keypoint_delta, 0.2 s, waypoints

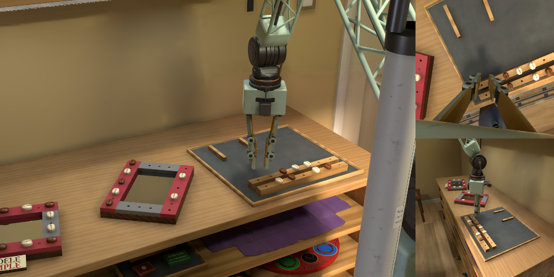R 164 822 1573, -1 100 0, 100 1 -2, 25. Camera 1681, 0 43 90, 100 -1 0

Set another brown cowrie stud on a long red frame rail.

R521499505497500490505500506
